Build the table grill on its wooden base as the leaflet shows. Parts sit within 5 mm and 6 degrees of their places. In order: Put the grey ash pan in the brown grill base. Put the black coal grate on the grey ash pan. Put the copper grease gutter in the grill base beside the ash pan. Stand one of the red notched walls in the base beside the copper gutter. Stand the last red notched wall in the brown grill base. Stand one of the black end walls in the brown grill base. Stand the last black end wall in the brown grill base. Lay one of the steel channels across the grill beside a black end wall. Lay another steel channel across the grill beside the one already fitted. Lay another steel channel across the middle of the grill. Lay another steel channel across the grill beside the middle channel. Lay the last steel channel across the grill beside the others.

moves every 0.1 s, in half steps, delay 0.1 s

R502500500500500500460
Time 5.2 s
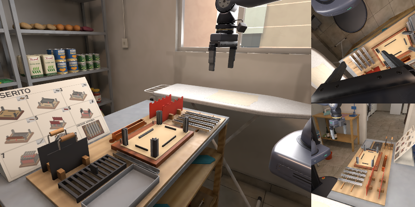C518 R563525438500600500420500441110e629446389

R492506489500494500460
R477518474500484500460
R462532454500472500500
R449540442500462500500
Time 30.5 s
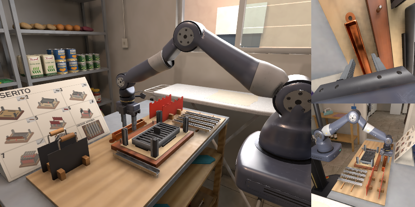C518 R466599456501600500581500442052e529495421

hold
hold
R502498502500500502460
R502498502500500502460
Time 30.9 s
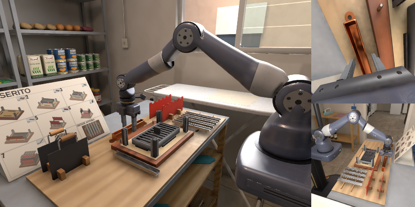C518 R466599456500600500581500442047e529495421

R502498500500500500460
R502498500500500500462
hold
R502498500
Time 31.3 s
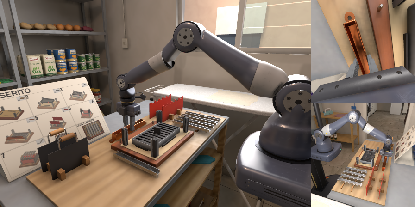C518 R466599456500600500581500442027e529495421

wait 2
R502482500
R506464497
R519450482
R533448470
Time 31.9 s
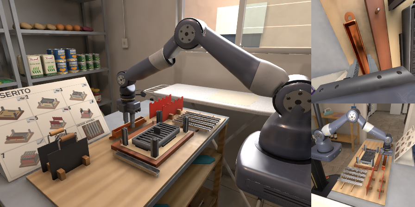C518 R468593454500600500581500442027e531490419

R542454462
R544468462
R531480470
R521486480
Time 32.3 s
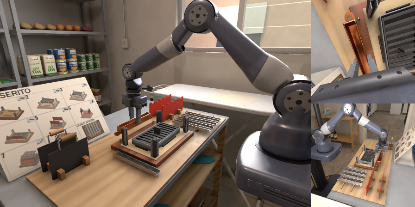C518 R476586447500600501581501442027e538478414

R511492492
R506496497
hold
hold
R506508497500500498500
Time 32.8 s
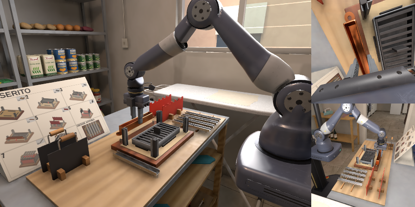C518 R477585446500600500581500442027e538477413

R510518496
R508522497
R506522499
R504524499
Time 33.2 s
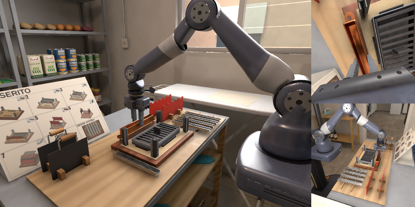C518 R478589445501600500581499442027e537479414

R502522500
R502514500
R502508500
hold
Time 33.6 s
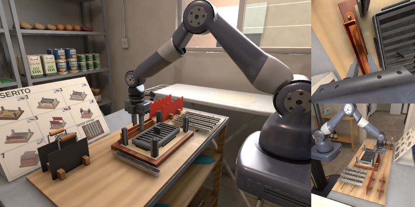C518 R478594445501600500581499442027e536481415

R502500500
hold
hold
R502498500
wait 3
R502498500500500500511
hold
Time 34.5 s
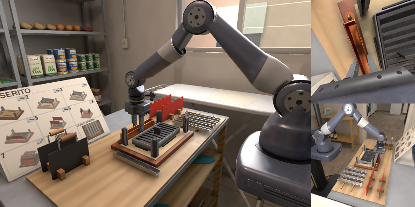C518 R478594445501600500581499442031e536481415

hold
hold
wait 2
R504466501
R505432505
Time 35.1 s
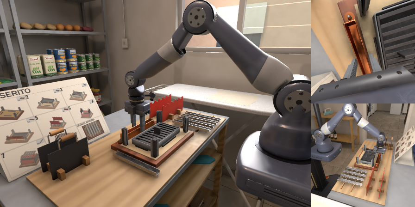C518 R478593445501600500581499442038e537480414

R518426519
R531438535
R542452554
R552466566
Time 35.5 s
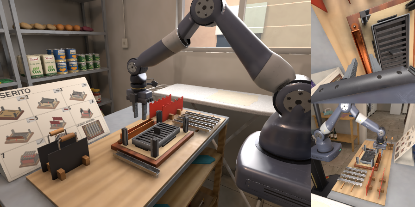C518 R482579451501600500582500442038e544473415

R558478575
R563486580
R563490580
R563492580500500502500
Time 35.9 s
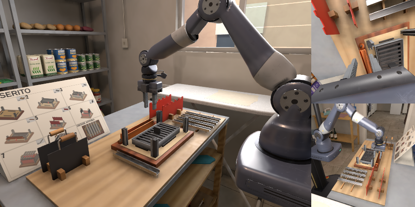C518 R495574468501600500581499442038e551472423

R565494584
R565496582
R565496582502500500500
R563496582
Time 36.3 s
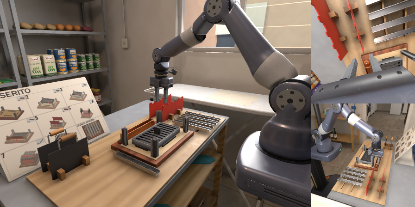C518 R508573486500600500582500442038e558473432

R560494577
R554494568
R539496548
R523498528
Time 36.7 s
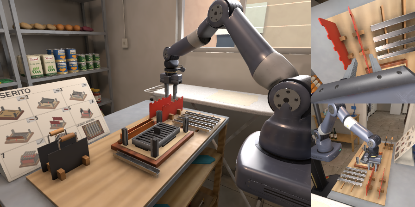C518 R520573502500600500582500442038e563477439

R510498512
hold
hold
hold
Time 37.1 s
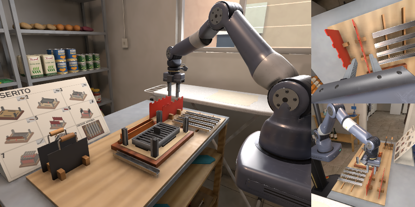C518 R522572505500600500582500442038e563477440

hold
hold
R502498498
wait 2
R501510496500500502490
R503526495
R504556497500500502500
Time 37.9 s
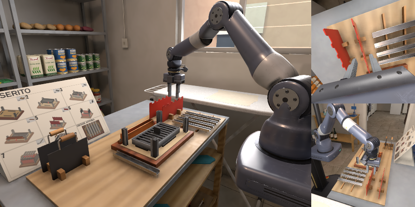C518 R522575504499600500582501442029e563478440

R502578500
R500560500
R500524500
R502504498
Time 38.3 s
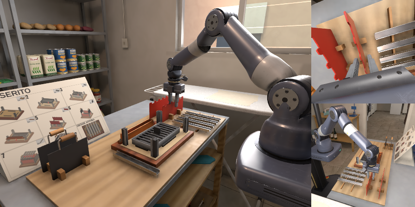C518 R522587505498600500582501442028e561483444

hold
hold
R502498500500500500472
hold
hold
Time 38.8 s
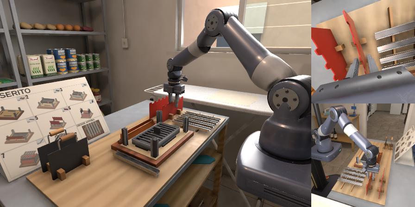C518 R522587504498600500582501442022e561483444

hold
hold
hold
hold
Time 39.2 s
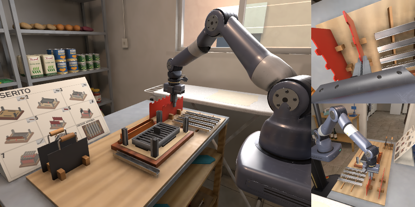C518 R523587505499600500581501442003e561483444

hold
R502478498
R502458498
R502436498
R499426496
R493420485
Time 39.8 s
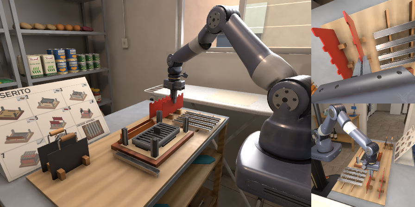C518 R523578504499600500582501442003e563478440

R484422468502500500500
R471432448
R460446432
R454464421500500498500
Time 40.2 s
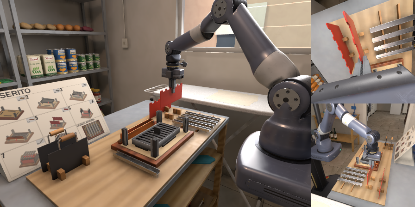C518 R518563496499600501581502442003e563469431

R450474413502500498500
R448486410
R447490406
R447494404500500498500
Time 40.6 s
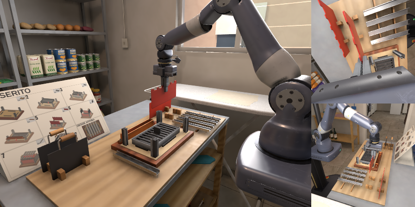C518 R506559477500600502581501442003e560464420

R445494404502500498500
R445494406
R447494408
R450494411500500498500
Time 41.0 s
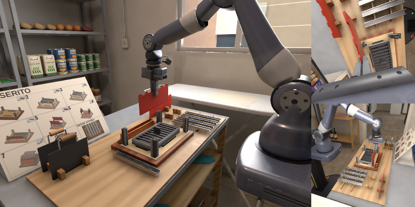C518 R494559456501600503581501442003e556462410

R454494421502500498500
R465496441
R482496465
R495494485
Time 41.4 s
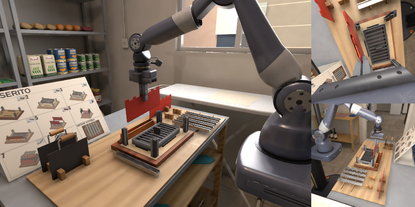C518 R485558441503600504581500442003e552463405

hold
hold
R502496502
R502498502
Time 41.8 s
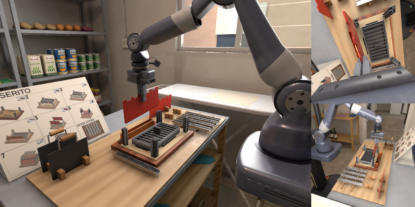C518 R484558440503600504581500442003e552463404

R502506502
R501516504
R501520504
R502516502
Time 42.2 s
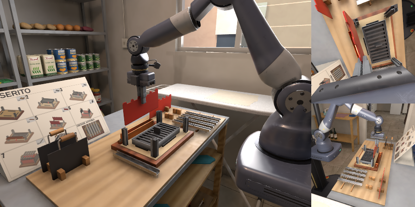C518 R484562440503600504581500442003e550464405

R502510498
R499506494
R501506496496500503500
R504510501495500505500
